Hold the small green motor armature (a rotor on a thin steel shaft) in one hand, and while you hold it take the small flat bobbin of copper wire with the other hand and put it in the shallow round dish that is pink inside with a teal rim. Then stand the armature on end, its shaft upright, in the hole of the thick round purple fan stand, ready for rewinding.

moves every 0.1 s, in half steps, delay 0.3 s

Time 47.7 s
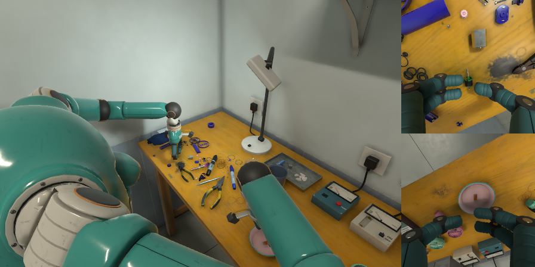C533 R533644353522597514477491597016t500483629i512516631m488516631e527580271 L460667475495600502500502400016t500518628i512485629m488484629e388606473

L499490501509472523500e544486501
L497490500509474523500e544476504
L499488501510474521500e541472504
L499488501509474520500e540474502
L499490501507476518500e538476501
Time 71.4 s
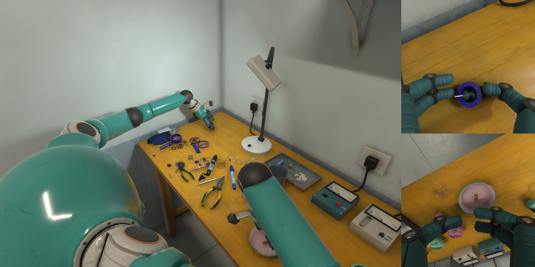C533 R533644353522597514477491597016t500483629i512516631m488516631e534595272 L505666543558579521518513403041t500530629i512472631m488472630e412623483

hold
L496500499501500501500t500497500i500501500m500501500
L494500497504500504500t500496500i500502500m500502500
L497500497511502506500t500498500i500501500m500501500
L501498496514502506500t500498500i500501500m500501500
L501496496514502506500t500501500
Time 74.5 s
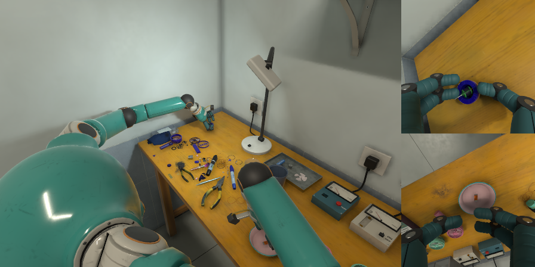C533 R533644353522597514477491597016t500483629i512516631m488516631e534595272 L504664540554576537504541409026t500522629i512479631m488479631e406622484

L500500508489472494500t500502500
L497502509487470496500
L499504507487468496500
L499504507487468493500
L499504507489468492500e510498498
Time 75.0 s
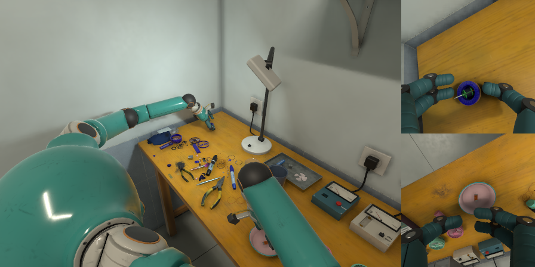C533 R533644353522597514477491597016t500483629i512516631m488516631e534595272 L504664542550577540526531408041t500530630i512472631m488472631e409623484

L497506506489468492500
L499504504491468492500
L501504501493468493500
L501504501494470494500
L501502501497480497500
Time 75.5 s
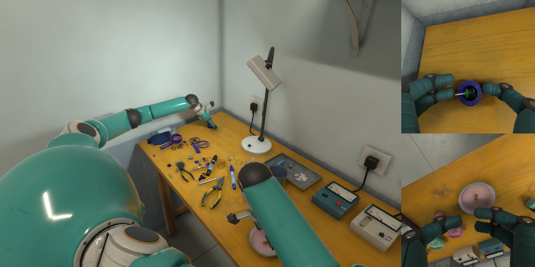C533 R533644353522597514477491597016t500483629i512516631m488516631e534595272 L503666544543578545554517418041t500530630i512472631m488472631e412624483

hold
hold
hold
L500500500501502501500t500497499i500501499m500501499
L501498499504502504500t500494499i500503499m500503499
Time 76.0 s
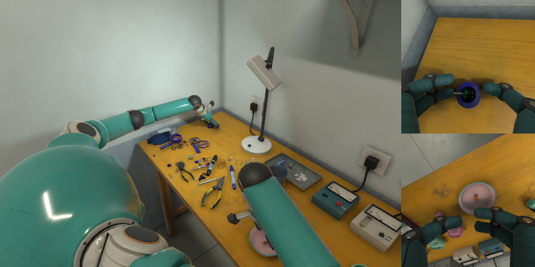C533 R533644353522597514477491597016t500483629i512516631m488516631e534595272 L504666544538579549566513426041t500530630i512472631m488472631e415625482

L501496499506502508500t500497500i500501500m500501500
L503496497509502511500t500497500i500502500m500502500
L503496497510502513500t500502501i500500501m500500501
L504496496510504510500t500502500
L503496494509506508500
L503496494506510508500
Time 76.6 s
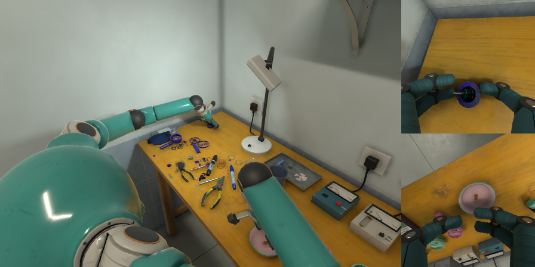C533 R533644353522597514477491597016t500483629i512516631m488516631e534595272 L504666544534578552564522426035t500526629i512473630m488474630e417624481

L501498496503512506500
L500498494503512503500
hold
hold
hold
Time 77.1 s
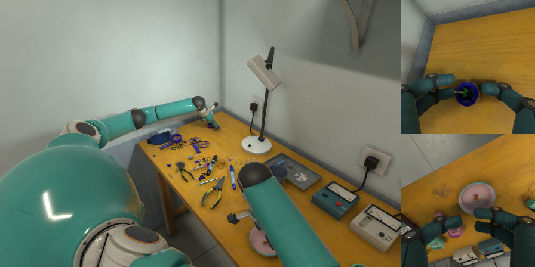C533 R533644353522597514477491597016t500483629i512516631m488516631e534595272 L504665542532578554556530423037t500528629i512473631m488473631e416623482

hold
Rt500503506
Rt500506507
Rt500510502
Rt500513499
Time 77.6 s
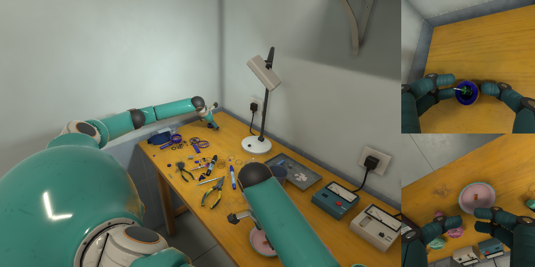C533 R533644353522597514477491597016t500483629i512516631m488516631e534595272 L504665542533577554555531422037t500528629i512473631m488473631e416623482

Rt500514496
Rt500513496
Rt500513495
Rt500511496
hold
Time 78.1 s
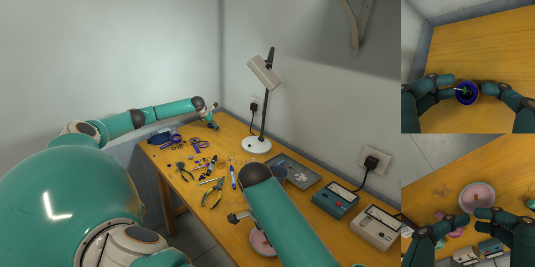C533 R533644353522597514477491597001t500498632i512516631m488516631e534595272 L504665542533577554555531422037t500528629i512473631m488473631e416623482

Rt500504499
hold
hold
hold
Rt500502499 L500500500496498499500
L501498501493494496500
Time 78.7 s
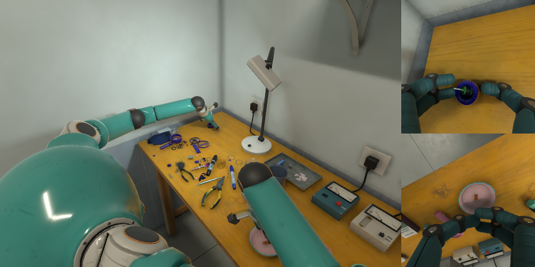C533 R533644353522597514477491597000t500508630i512517631m488518631e534595272 L504665542533577554555531422037t500528629i512473631m488473631e416623482

L503498500489490494500
L503498500487488493500
L503496503484488493500
L503496503484488493500
L501498501484486493500
L501498501483486492500
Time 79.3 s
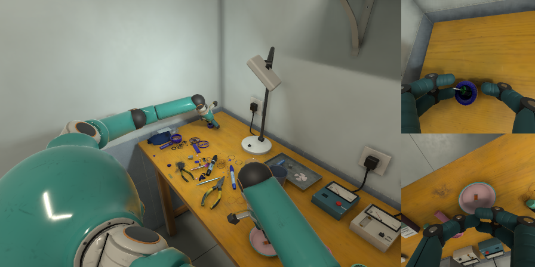C533 R533644353522597514477491597000t500508630i512517631m488518631e534595272 L505664542533580550562521424037t500528629i512473631m488473631e418623481

L503496503484486490500
L501498501486488492500
L501498501489490494500
L501498501490492496500
hold
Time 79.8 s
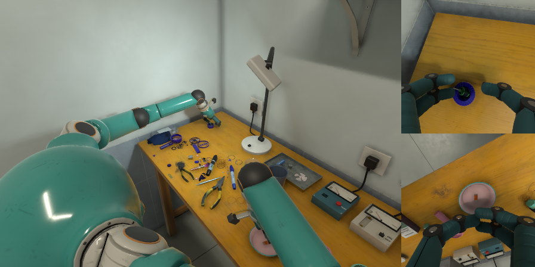C533 R533644353522597514477491597000t500508630i512517631m488518631e534595272 L505664542534585541572505431037t500528629i512473631m488473631e422622481

hold
hold
hold
hold
hold
L497500503t500495500i500505500m500505500
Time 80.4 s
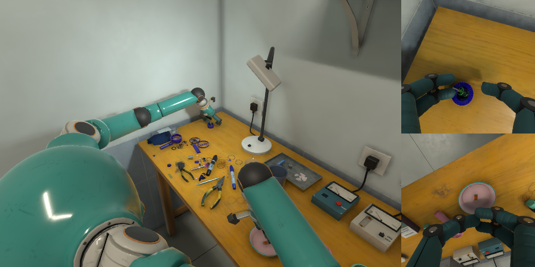C533 R533644353522597514477491597000t500508630i512517631m488518631e534595272 L506664543534586537575499434037t500528629i512473631m488473631e423621480

L494500506
L493500504t500495500i500506500m500505500
L493500504i500506500m500505500
L496500504t500498500m500504500
Lt500498500
L500500500t500497500m500502500
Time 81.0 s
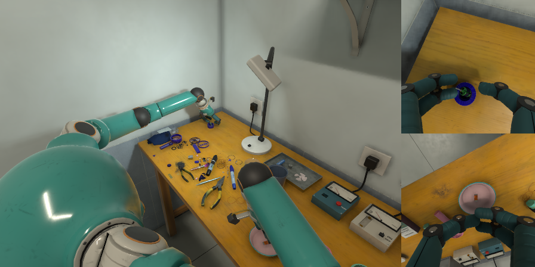C533 R533644353522597514477491597000t500508630i512517631m488518631e534595272 L504664543534586537575499434028t500523629i512478631m488478631e422621481

Lt500500499i500502499m500502499
Lt500498500i500500499m500501500
hold
Lt500498503i500499500
Lt500498503
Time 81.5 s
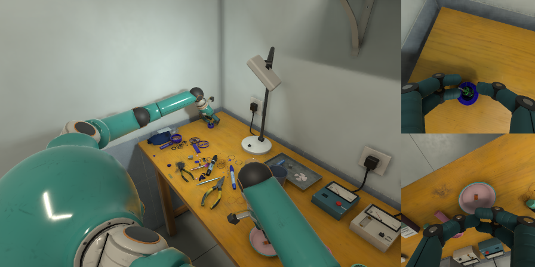C533 R533644353522597514477491597000t500508630i512517631m488518631e534595272 L504664544534586537575499434020t500519629i512482630m488482631e422621481

Lt500498503
Lt500497502
Lt500497502
Lt500496501
Lt500495501
Lt500495500
Lt500495500
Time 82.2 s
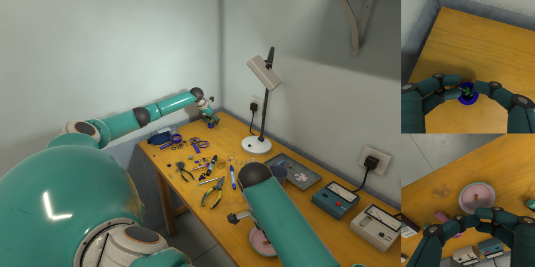C533 R533644353522597514477491597000t500508630i512517631m488518631e534595272 L504664544534586537575499434017t500516634i512482630m488482631e422621481

Lt500494499
Lt500494499
Lt500494499
Lt500494499
Lt500497502
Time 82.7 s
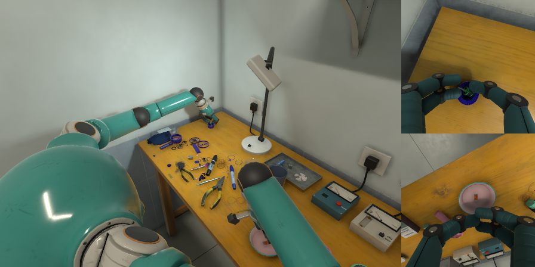C533 R533644353522597514477491597000t500508630i512517631m488518631e534595272 L504664544534586537575499434009t500508634i512482630m488482631e422621481

Lt500494498
Lt500494498
Lt500493497
Lt500494497
Lt500494497
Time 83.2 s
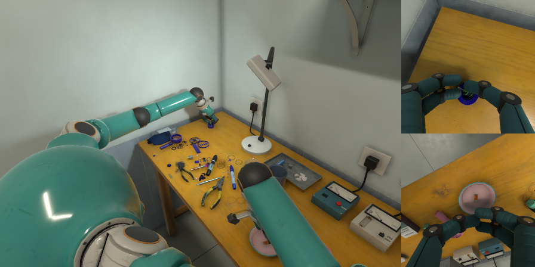C533 R533644353522597514477491597000t500508630i512517631m488518631e534595272 L504664544534586537575499434001t500501633i512482630m488482631e422621481

Lt500495498
hold
hold
Lt500499500
hold
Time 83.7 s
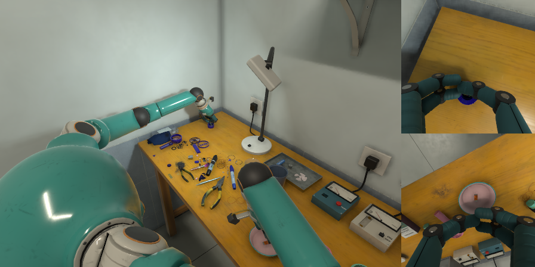C533 R533644353522597514477491597000t500508630i512517631m488518631e534595272 L504664544534586537575499434000t500492629i512482630m488482631e422621481

hold
hold
hold
hold
Lt500502502
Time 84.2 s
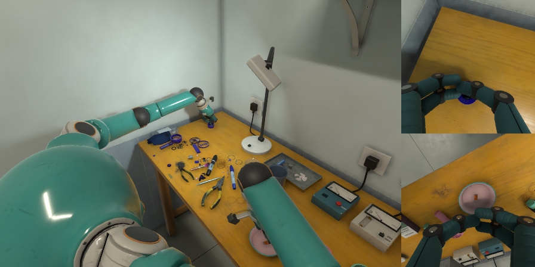C533 R533644353522597514477491597000t500508630i512517631m488518631e534595272 L504664544534586537575499434000t500492630i512481631m488482631e422621481

hold
hold
hold
hold
hold
hold
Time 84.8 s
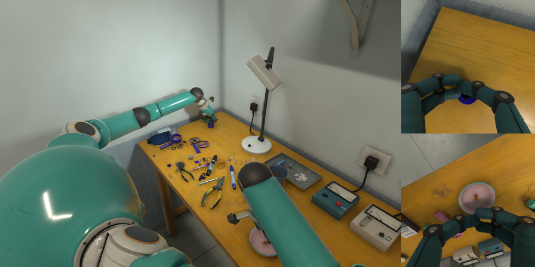C533 R533644353522597514477491597000t500508630i512517631m488518631e534595272 L504664544534586537575499434000t500493631i512481631m488482631e422621481

hold
hold
Lt500503502
hold
hold
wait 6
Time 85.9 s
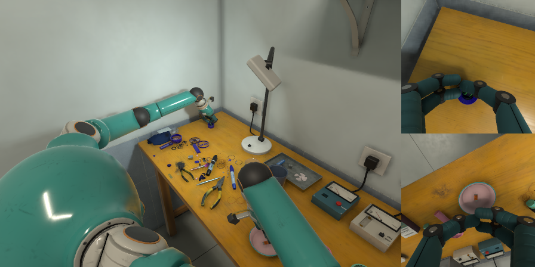C533 R533644353522597514477491597000t500508630i512517631m488518631e534595272 L504664544534586537575499434000t500496633i512481631m488482631e422621481

L500500500500496503500
L500500503500492503500
L501500501500490506500
L500502503499488507500
L501502501499488507500
L500500503501488507500
L500500503501490507500
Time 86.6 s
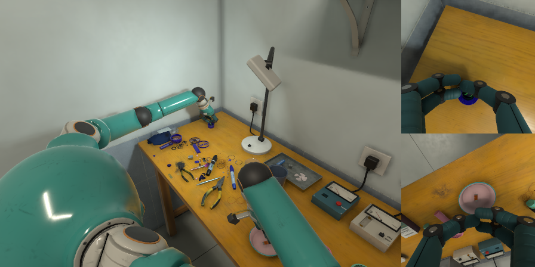C533 R533644353522597514477491597000t500508630i512517631m488518631e534595272 L504664544528588539579501439000t500496633i512481631m488482631e426620480

L501500501500492506500
L500500500
hold
hold
hold
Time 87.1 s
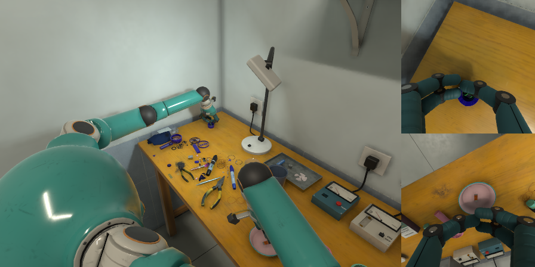C533 R533644353522597514477491597000t500508630i512517631m488518631e534595272 L504664545521589541584505446000t500496633i512481631m488482631e431618478

Lt500502501
hold
L500500500
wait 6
L500500500500496500500
L501502501499494501500
L500502503500492503500
L500502503500490503500
L501502501500492500500
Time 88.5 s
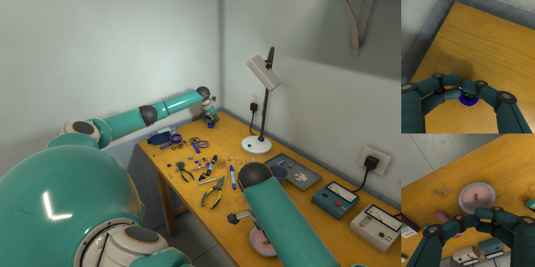C533 R533644353522597514477491597000t500508630i512517631m488518631e534595272 L504664545520589541585505447000t500498634i512481631m488482631e432617477

L501502501500494500500
hold
hold
Lt500497499
Lt500497498
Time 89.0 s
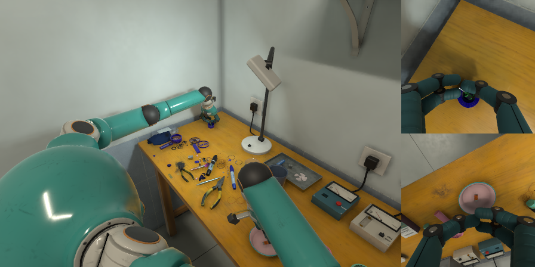C533 R533644353522597514477491597000t500508630i512517631m488518631e534595272 L504665545516589542588506453000t500498634i512481631m488482631e435616476

Lt500497498
Lt500499499
hold
hold
hold
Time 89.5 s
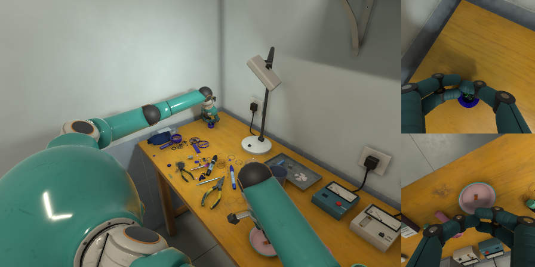C533 R533644353522597514477491597000t500508630i512517631m488518631e534595272 L504665545516589542588506453000t500495633i512481631m488482631e435616476

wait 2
L500498500503500500500t500501500
L500498500507500501500
L499498499511502503500t500500499
L500496497516504504500t500499499
L500496497521504504500e477510512
L501496496524504504500t500499499
L500496497526506505500
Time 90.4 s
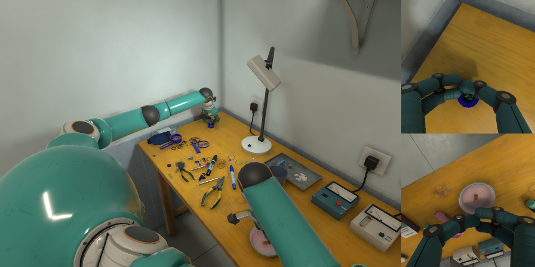C533 R533644353522597514477491597000t500508630i512517631m488518631e534595272 L504664545515587547587511453000t500496632i512481631m488482631e432619477

L500498497527506504500
L499500496528506505500
L499498496528506505500
L501496496527506504500
L501498496526506505500
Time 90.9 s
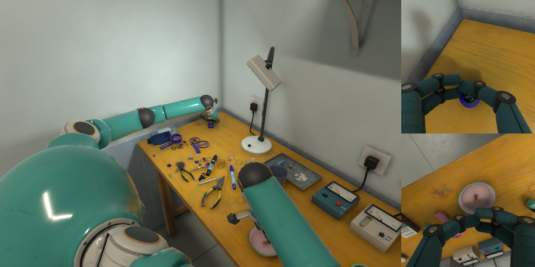C533 R533644353522597514477491597000t500508630i512517631m488518631e534595272 L504663545514574566585525453000t500495631i512481631m488482631e425622479

L501500496526506505500
L500500497524506504500
L499500499520504503500
L499500499517504503500
L500500497511502503500
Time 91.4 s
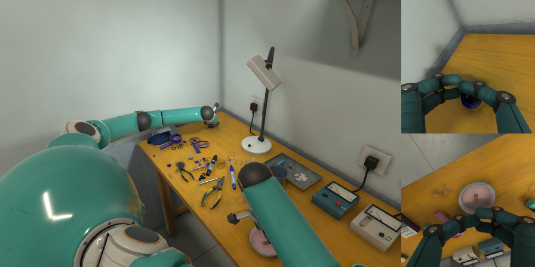C533 R533644353522597514477491597000t500508630i512517631m488518631e534595272 L504662544515556581580541457000t500495631i512481631m488482631e422626479

L499500499507502501500
L500500500
hold
hold
Lt500498499
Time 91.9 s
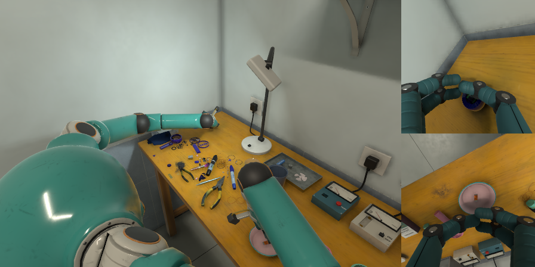C533 R533644353522597514477491597000t500508630i512517631m488518631e534595272 L504661544516547587578547460000t500495631i512481631m488482631e421627479

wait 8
L499500501494500500500
L499500504486500500500e500486506
L499500507477500497500
L500500508469502497500
L502498510465502496500
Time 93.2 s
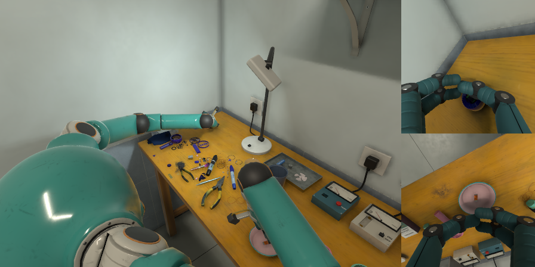C533 R533644353522597514477491597000t500508630i512517631m488518631e534595272 L504662544516549586578546458000t500493631i512481631m488482631e421626479

L500498511462502496500
L499502510462502496500
L499502510462502496500
L499506510463502498500
L500506508465502496500
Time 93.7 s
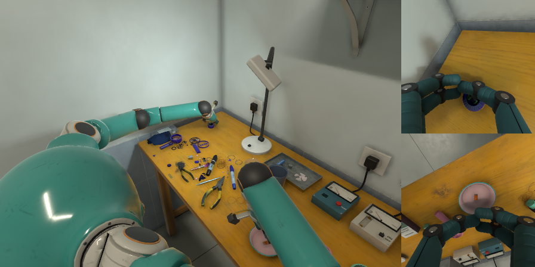C533 R533644353522597514477491597000t500508630i512517631m488518631e534595272 L504662546520572567579529446000t500493631i512481631m488482631e423621480

L500508503470502496500
L500508500477502497500
L499508499484500499500
L500506497490500499500
L499506499
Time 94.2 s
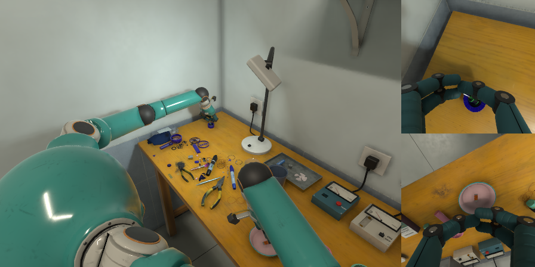C533 R533644353522597514477491597000t500508630i512517631m488518631e534595272 L504664547524588541578508438000t500493631i512481631m488482631e431616478

L500504500
hold
hold
hold
L500498497
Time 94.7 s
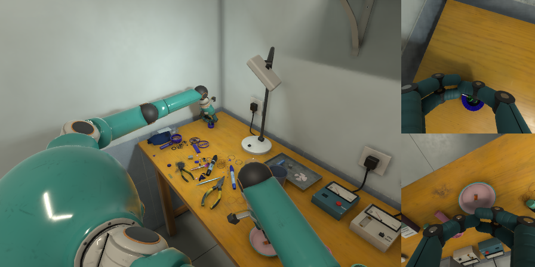C533 R533644353522597514477491597000t500508630i512517631m488518631e534595272 L504666547524590535578503438000t500493631i512481631m488482631e433616477

L501498496
L501498496
L501498496
L500498497
L501498496
L501496496
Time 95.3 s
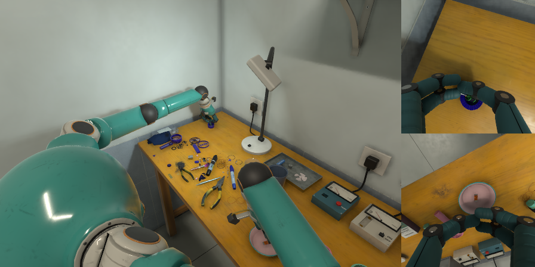C533 R533644353522597514477491597000t500508630i512517631m488518631e534595272 L504665546524590536578504438000t500493630i512481631m488482631e432616478

L501496496
L501498496
L503498497
L501498499
hold
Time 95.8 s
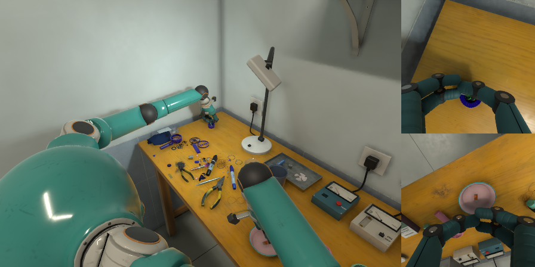C533 R533644353522597514477491597000t500508630i512517631m488518631e534595272 L504665545524590536578504438000t500493630i512481631m488482631e431616478

hold
hold
L501500499
L501498496
L503498494
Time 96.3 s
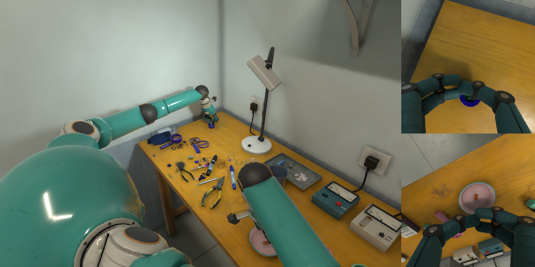C533 R533644353522597514477491597000t500508630i512517631m488518631e534595272 L504664545524590536578504438000t500493630i512481631m488482631e431616478

L501498496
L503496497
L503496497
L503496494
L503498494
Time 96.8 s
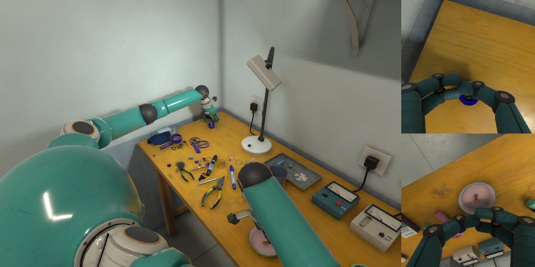C533 R533644353522597514477491597000t500508630i512517631m488518631e534595272 L505664544524590536578504438000t500493630i512481631m488482631e431616478

L501496496
L501496496
L501498496
L503500497
L503500497
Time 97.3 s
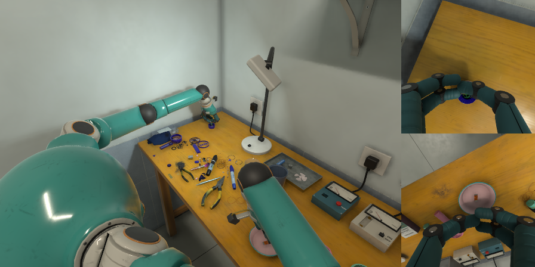C533 R533644353522597514477491597000t500508630i512517631m488518631e534595272 L505663542524590536578504438000t500493630i512481631m488482631e430616478

hold
hold
hold
L501500499
L501498496
